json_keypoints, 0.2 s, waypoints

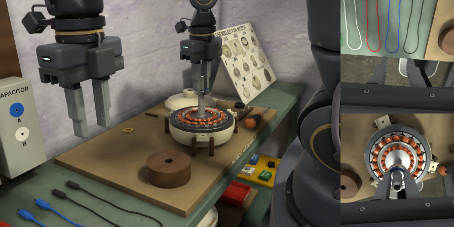R 437 -120 176, 1 0 -100, -25 -97 -1, 23. L 393 299 230, 0 0 -100, 0 -100 0, 34. Base. Camera 60 577 405, 53 -77 -37, -83 -56 -3
{"right": {"points": [436.2, -120.5, 295.7, 442.9, -99.5, 175.8, 431.9, -140.9, 175.6]}, "left": {"points": [393.6, 298.5, 349.5, 393.3, 271.8, 229.5, 393.3, 325.3, 229.5]}, "base": [0.0, 0.0, 0.000]}

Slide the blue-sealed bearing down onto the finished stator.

{"right": {"points": [435.0, -120.9, 255.2, 441.8, -100.2, 135.4, 431.2, -141.2, 135.1]}, "left": {"points": [394.0, 298.1, 349.8, 393.9, 271.4, 229.8, 393.9, 325.0, 229.8]}, "base": [0.1, 0.0, 0.000]}
